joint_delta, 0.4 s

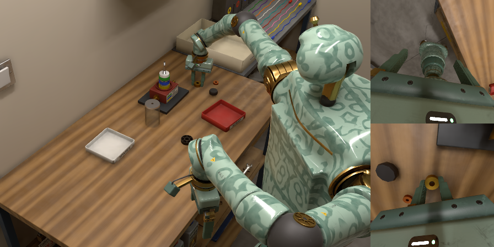R joints -6 99 -55 56 -44 56 -143, 178 -764 12, 1 1 -100, 90 -43 0, 29. L joints 123 31 -106 115 138 -94 108, 399 101 237, 0 0 -100, 0 -100 0, 110. Torso joints 334. Base. Camera 628 762 1118, -20 -74 -64, -97 22 4

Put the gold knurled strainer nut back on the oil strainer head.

R496535484528533498483488 L499501500500499500500500 B500500500
